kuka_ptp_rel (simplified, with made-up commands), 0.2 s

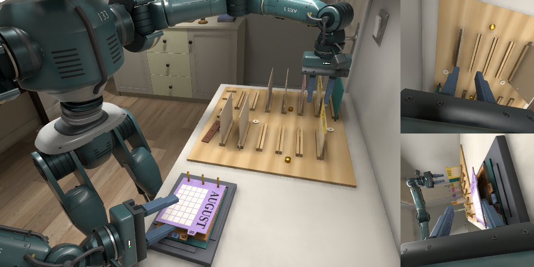R joints 77 53 -117 93 22 38 -54, 467 -107 71, 21 96 -19, 7 -21 -97, 55. L joints 101 44 -107 59 -78 86 125, 580 373 161, 0 -2 -100, -93 -36 1, 32. Torso joints 423. Base. Camera 768 -346 521, -54 62 -56, 78 63 -6

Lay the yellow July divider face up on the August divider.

R: PTP_REL {A1 0.38, A2 0.80, A3 -0.49, A4 -1.15, A5 -0.85, A6 1.89, A7 0.87}
L: PTP_REL {A1 -0.24, A2 -0.23, A3 0.05, A4 -1.80, A5 0.03, A6 0.21, A7 -1.18}
